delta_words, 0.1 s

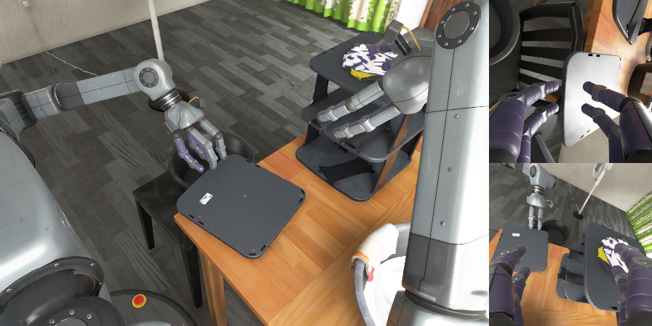R 214 361 544, -38 64 67, 60 -37 70, 151, tips 22 -87 176, 22 87 176, -22 87 176, -22 -87 176. L -89 670 662, 53 76 -37, 62 -65 -44, 41, tips 22 30 176, 22 -30 176, -22 -31 176, -22 30 176. Camera 1453, 0 72 70, 100 -1 0

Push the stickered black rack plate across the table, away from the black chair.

R right 0 L right 13 up 4 near 15 tipaway 0i500500500m500500500r500500500
